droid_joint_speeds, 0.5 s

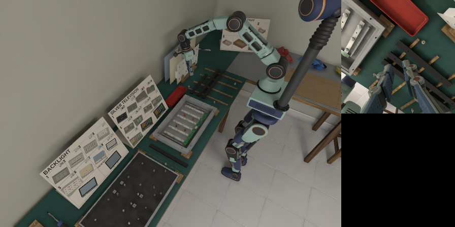R joints -3 50 4 73 -3 71 -48, 566 48 198, -25 -2 -97, 80 -57 -20, 20. Torso joints 445. Base. Camera 6 1209 1226, 35 -55 -76, -84 -54 0

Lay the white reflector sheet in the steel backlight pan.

[0.00, 0.00, 0.00, 0.00, 0.00, 0.00, 0.00, 0.85, 0.000, -0.005, -0.032, 0.001]
